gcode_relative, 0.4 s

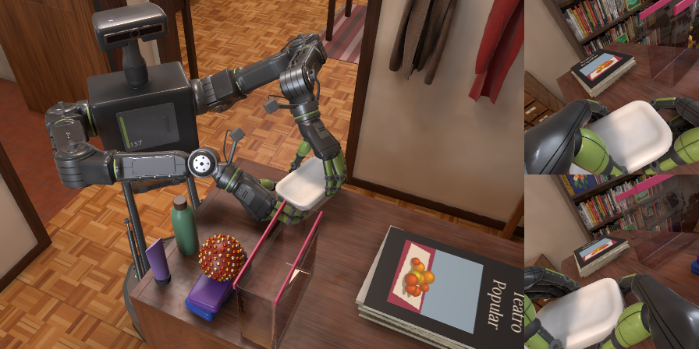R 567 265 1201, 0 86 -51, 100 0 -2, 78, tips 14 -7 125, 24 88 125, 6 84 125, -10 41 57, -21 41 52. L 544 317 1232, 13 -21 -97, -89 -45 -2, 94, tips 16 9 124, 21 -100 124, 4 -100 125, -13 -100 122, -28 -105 101. Camera 1224 -35 1955, -69 24 -68, 33 94 -1

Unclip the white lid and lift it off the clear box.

T1 G91 G1 X0.3 Y0.0 Z-0.4 A0.1 B-0.3 C-0.3 S59.6
T1 M100 (index) -0.6 0.2 0.0
T1 M100 (ring) -0.4 1.6 -0.7
T2 G91 G1 X0.6 Y0.3 Z12.1 A0.0 B0.0 C0.0 S79.4
T2 M100 (thumb) -1.0 0.0 0.0
